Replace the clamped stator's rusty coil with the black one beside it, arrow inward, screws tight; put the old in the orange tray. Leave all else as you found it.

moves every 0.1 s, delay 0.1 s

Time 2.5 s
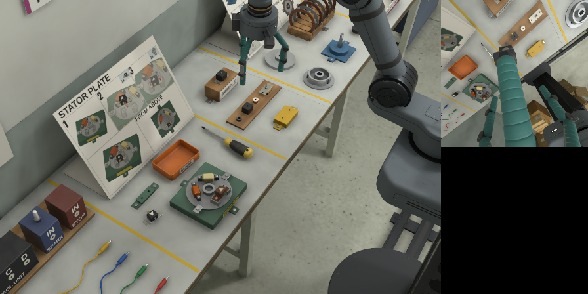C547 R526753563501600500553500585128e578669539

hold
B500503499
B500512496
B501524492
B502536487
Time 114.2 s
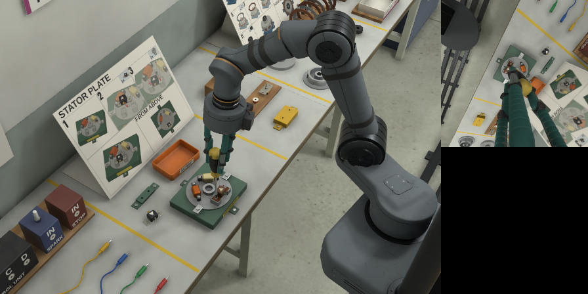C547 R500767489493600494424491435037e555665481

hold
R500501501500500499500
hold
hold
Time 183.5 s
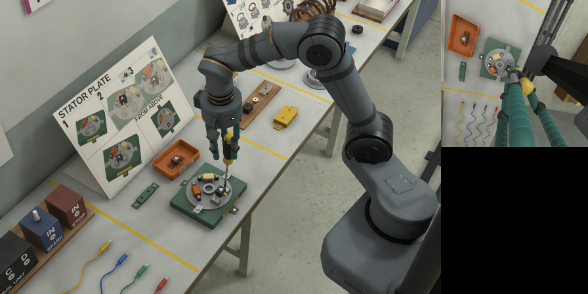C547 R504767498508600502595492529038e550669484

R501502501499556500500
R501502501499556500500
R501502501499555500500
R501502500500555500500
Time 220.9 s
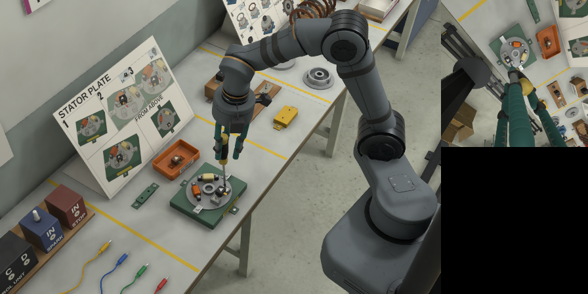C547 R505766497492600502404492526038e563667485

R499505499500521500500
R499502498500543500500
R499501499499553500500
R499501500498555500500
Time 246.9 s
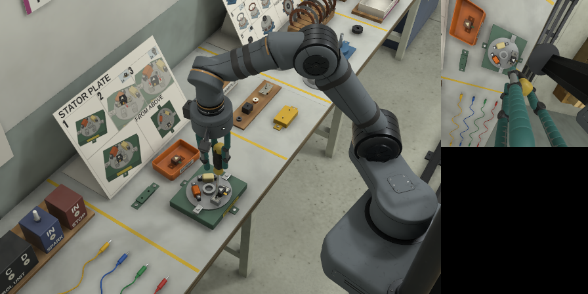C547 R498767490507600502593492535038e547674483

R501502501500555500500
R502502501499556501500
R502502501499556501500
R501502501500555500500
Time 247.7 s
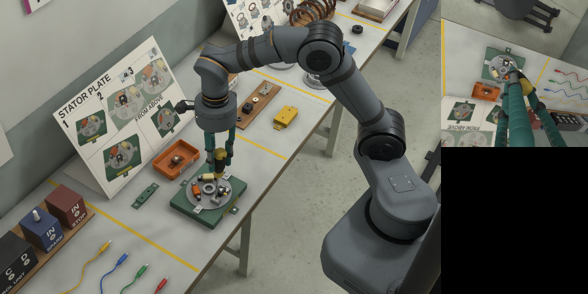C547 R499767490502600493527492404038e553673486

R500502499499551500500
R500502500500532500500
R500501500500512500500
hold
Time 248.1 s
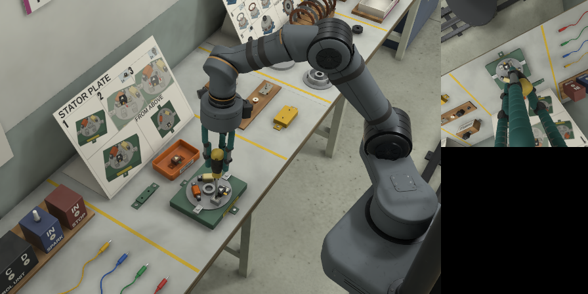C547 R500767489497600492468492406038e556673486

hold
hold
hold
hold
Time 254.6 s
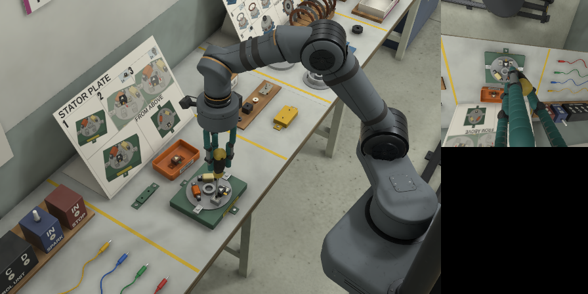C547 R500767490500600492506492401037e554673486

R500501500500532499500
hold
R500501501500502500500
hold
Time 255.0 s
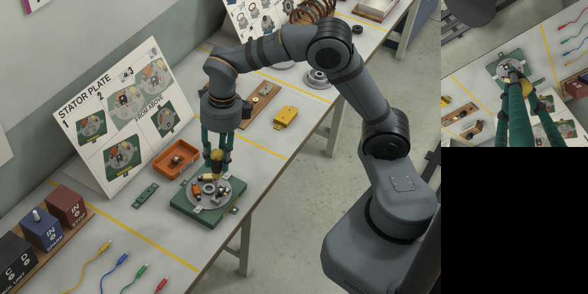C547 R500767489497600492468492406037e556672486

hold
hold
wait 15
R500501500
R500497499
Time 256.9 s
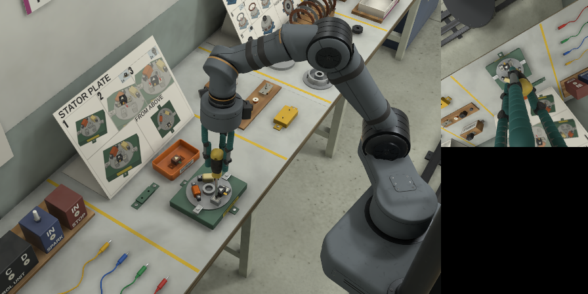C547 R500767489497600492468492406037e556672486

R501494499501496500500
R501494500501477500500
R500498500500456500500
R499500502500447499500e490508502
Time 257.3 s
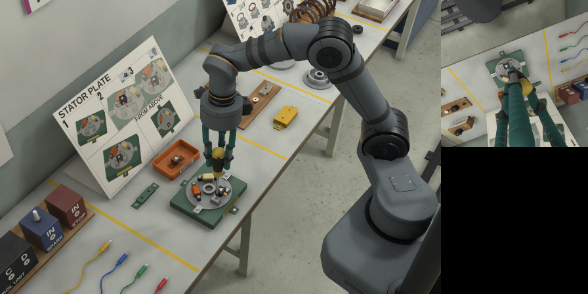C547 R500765489500600492501492400038e555672486

R498500502501445500500
R499500501500445501500
R499500501500445500500
R498500501501445500500
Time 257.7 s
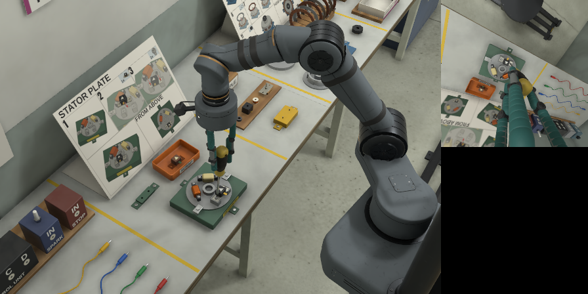C547 R500766490506600494574492433038e551674486

R498500501501445500500
R498500500501445500500
R498499499500445500500
R498499499500445500500
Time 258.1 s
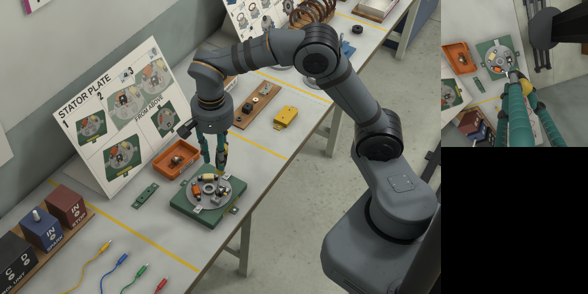C547 R499765490508600501599492509037e549674483

R499500499500445500500
R499500499501445500500
R499500498501445500500
R499500498500445500500
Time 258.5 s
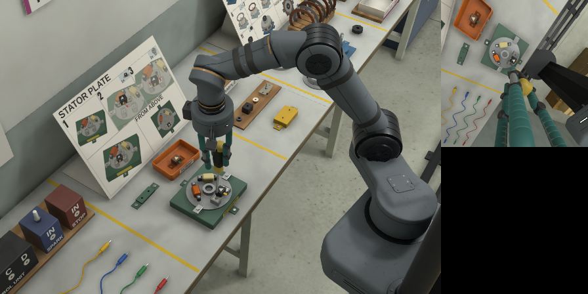C547 R498766489504600506561492579037e550672481

R500499498500446500500
R500499498500446500500
R501499498501445500500e510499500
R501500498501445499500
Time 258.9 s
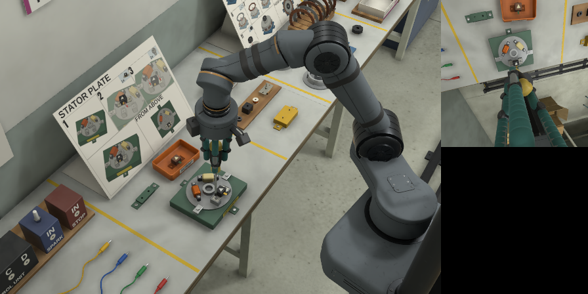C547 R498766489498600508484492598037e554670480

R501500499500445500500
R501500499500446500500
R502499499501445500500
R502499500501445500500
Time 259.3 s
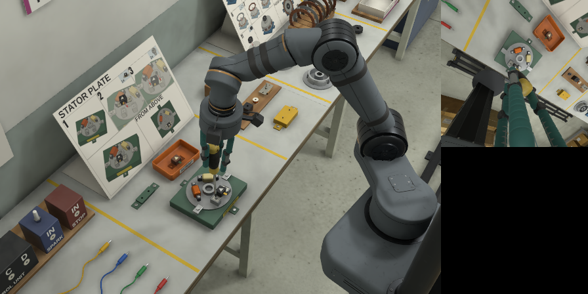C547 R499765488493600504417492555038e558669481

R502501500500449500500
R501504501500468500500
R500507500500492500500
R499505499500521499500
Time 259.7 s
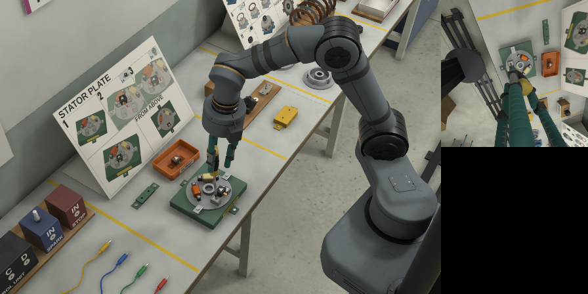C547 R499767488492600500401492511038e558669483

R499502498500543499500
R499501499499553500500
R499501500499555500500e495505498
R499501500498555500500
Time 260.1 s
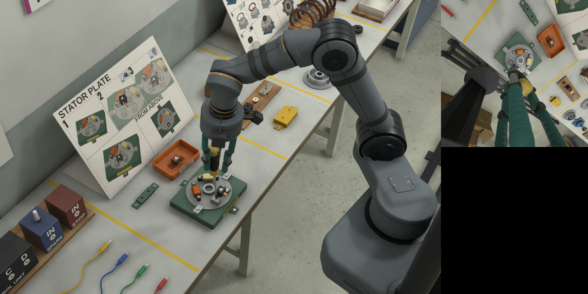C547 R498767488495600507433492573037e556670481

R499501501498555500500
R499501501498555500500
R499502501499556500500
R500502501499555500500
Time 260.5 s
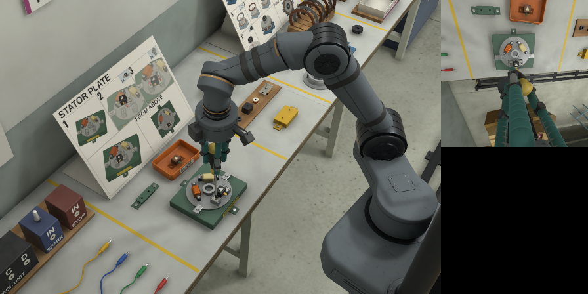C547 R498767489501600508509492599037e552672480

R500502502499555501500
R500502502499555500500
R500502502499555500500
R501502502499555500500
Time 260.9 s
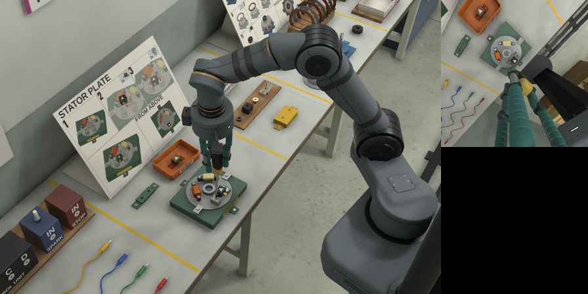C547 R498767489506600505579492561037e548673482

R501502502500555501500e499506506
R501502501500555500500
R501502502499555500500
R501502502499556500500
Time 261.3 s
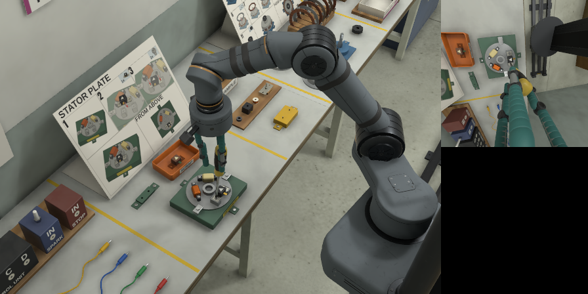C547 R498767490508600499598492484038e548675484

R502502501500555500500
R502502500500555500500
R502502500500555500500
R501502500500555500500
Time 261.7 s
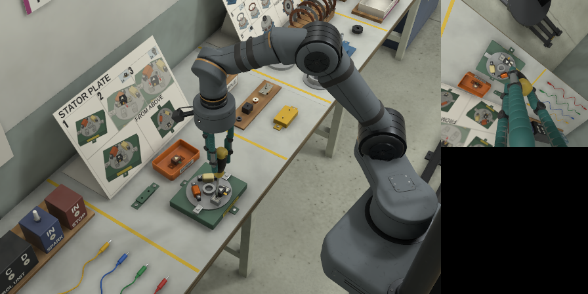C547 R499767490504600493555492417037e551674486

R501502500500555500500e509501502
R500502500500555500500
R500502500500551500500
R500502500500532500500
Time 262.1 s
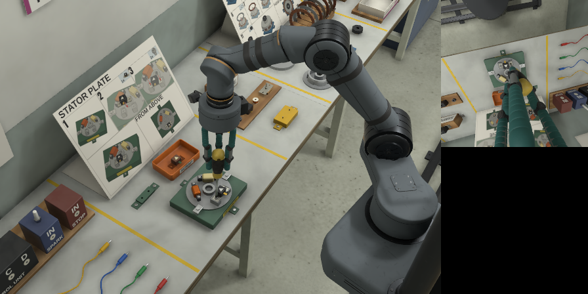C547 R500767489498600492478492403037e555673486

R499502501500512499500
hold
hold
hold
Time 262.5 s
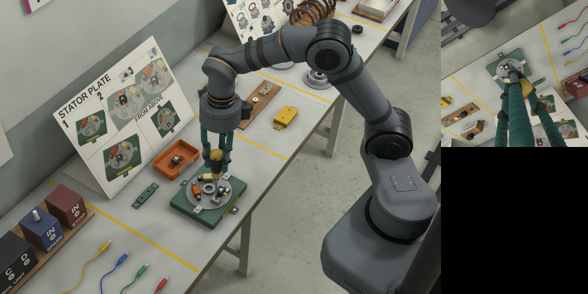C547 R500767489498600492467492406038e555673486

hold
hold
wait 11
R501497500
R502494499500496500500
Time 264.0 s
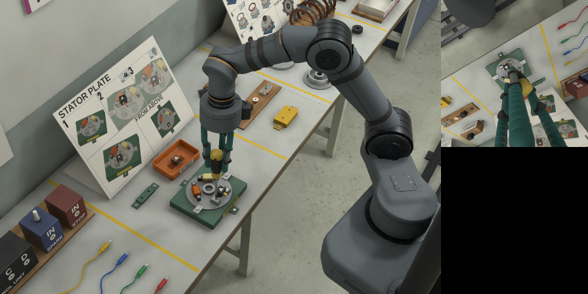C547 R500767489498600492467492406038e556673486

R502494500500477500500
R500497501501456500500
R498500502501446500500
R498501502500445500500
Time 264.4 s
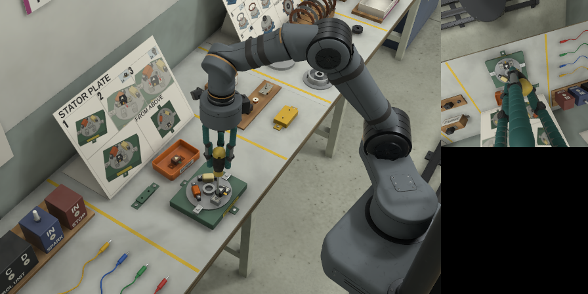C547 R500765489501600493511493401038e554673486

R499500501500445500500
R499500501501445501500
R499500501501445501500
R498500500501445500500
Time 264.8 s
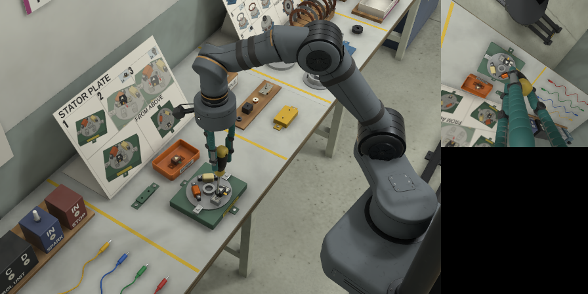C547 R499766490506600496580493441038e550673485

R498500500500445500500
R498500500500445500500e498504497
R499499500501445500500
R499499499501445500500
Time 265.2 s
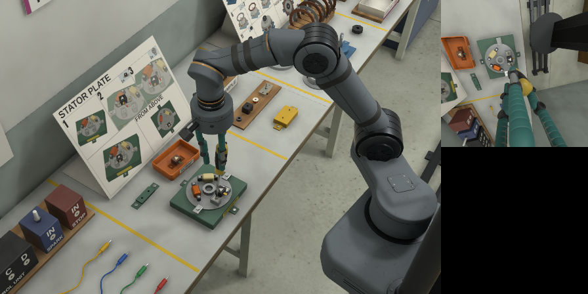C547 R499766490507600501598493519038e549674483

R498500498500445500500
R498500498500446500500
R499500498501446500500
R500499498501445500500
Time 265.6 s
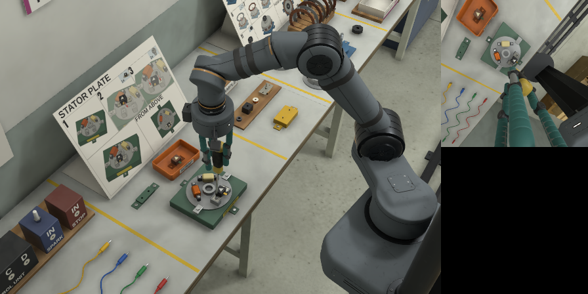C547 R498766489504600506553493584038e551672481

R500499498500445500500
R500500498500445499500
R501500499501445500500
R501499498501445500500
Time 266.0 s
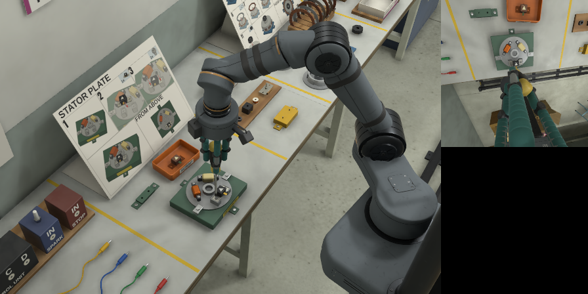C547 R498766489498600507473493596038e555670481

R502499498500446500500
R502500499500446500500
R502500500501445500500
R502500500501448500500
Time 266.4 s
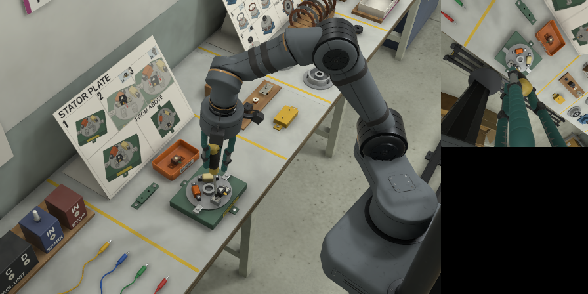C547 R499766488493600503412492546038e558669482

R501503500500468500500
R500507501500492500500
R499506500500521500500e498505499
R499503499500544500500
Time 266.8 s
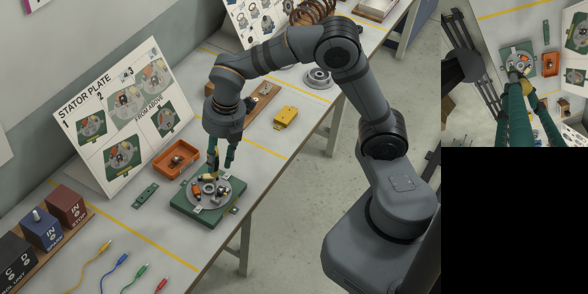C547 R499767488492600501401492515038e558670482

R499501499499553500500
R499501500498555499500
R498501500498555499500
R499501500499555500500
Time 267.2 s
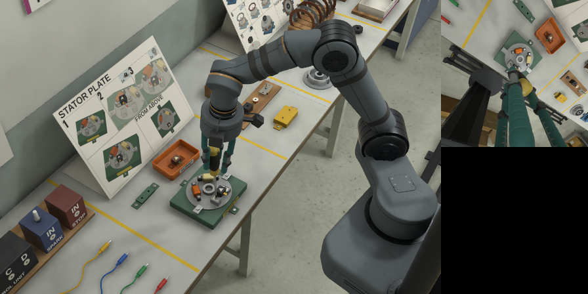C547 R498767488496600506441492580037e555670481

R499502501499555500500
R499502501499555500500
R499502502499555500500e492506502
R500502502499555500500
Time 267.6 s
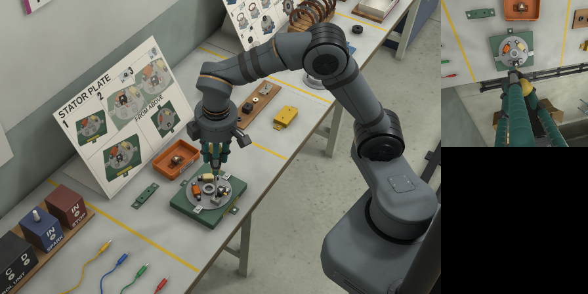C547 R498767489502600508519492598037e550672480

R501502502499555501500
R501502502499555501500
R500502501499555500500
R500502501499555500500e497505506
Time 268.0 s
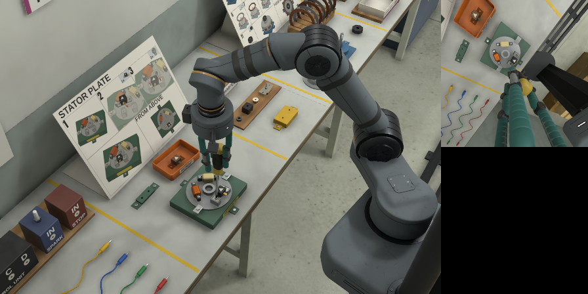C547 R498767490506600504585493553037e548674482

R501502501500555500500
R502502501500555501500
R502502501500555501500
R501502501499555500500
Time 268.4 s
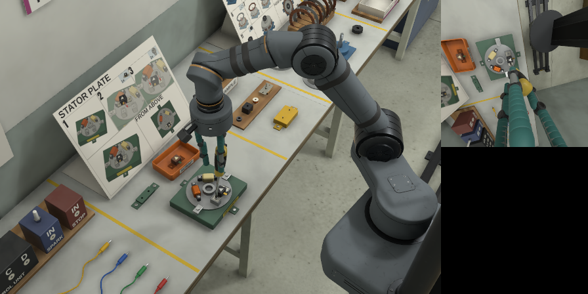C547 R499767490507600498596493474037e549674484

R501502501499555500500e507502506
R501502500500555500500
R501502500500555500500
R501502500500555500500
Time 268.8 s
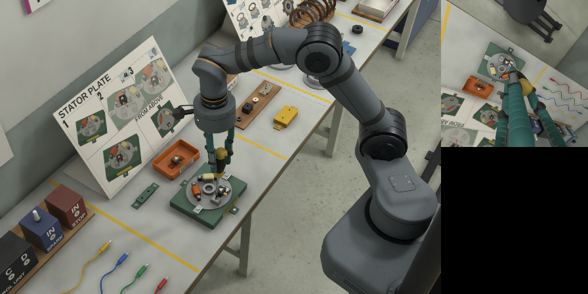C547 R499767490503600493546492411037e552674486

R500502500500554500500
R500502500500551500500
R500501500500532500500
R499501501500511500500
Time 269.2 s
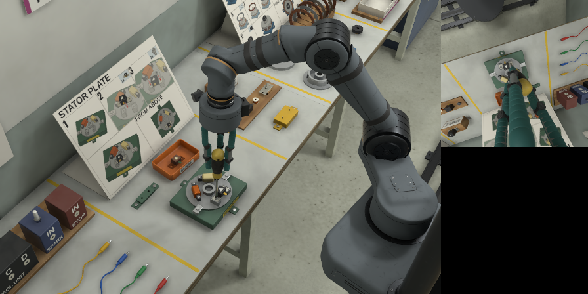C547 R500768489497600493472492404038e556673486

R499501501
R499501501500500500500
hold
hold
hold
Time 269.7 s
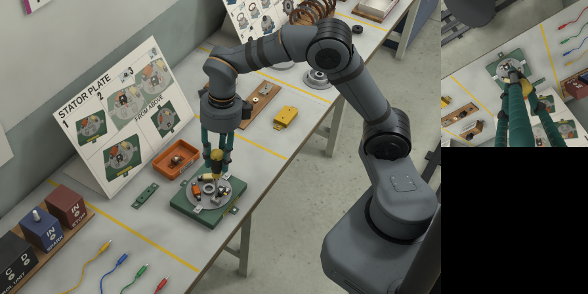C547 R500768489498600492468492406038e555673486

hold
R500501500
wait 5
R500497500
R501494499500496500500
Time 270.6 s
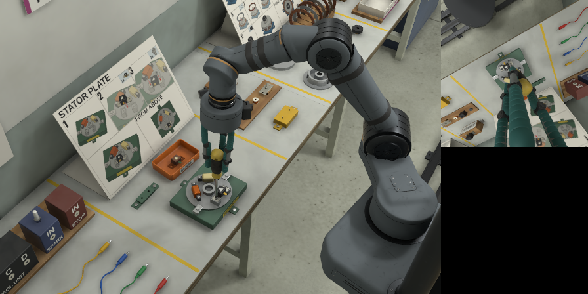C547 R500767489497600492468492406038e556672486

R501494499501477500500
R501497501501456500500
R499500502500447500500e490506502
R498501502500445500500
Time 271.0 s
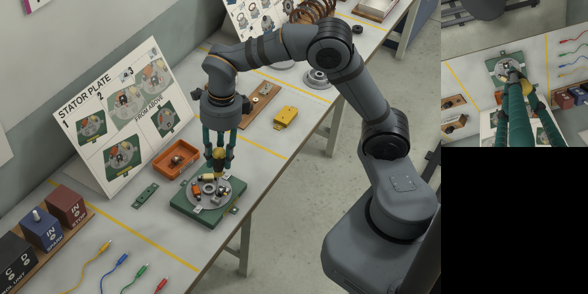C547 R500766489501600492511492401037e554673486

R499500501501445500500
R499500501501445500500
R498500501501445500500
R498500501500445500500
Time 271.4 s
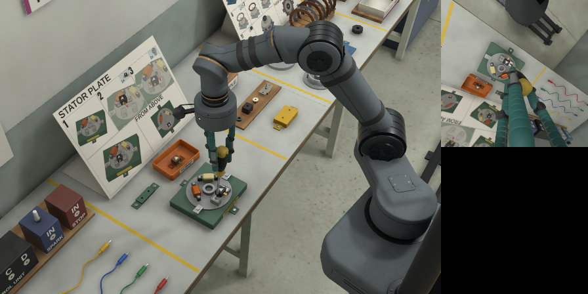C547 R500766490506600495580492441037e550674485

R498500500500445500500
R498500499501445500500
R498499499501445500500
R499499498500445500500
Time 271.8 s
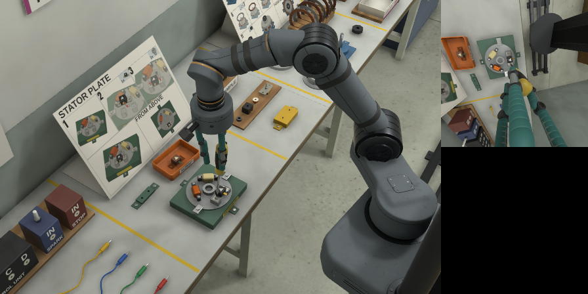C547 R499766490507600502598492519037e549673482

R499500499500445500500
R499500499500445500500e506501498
R499499498500445500500
R500499498500446500500
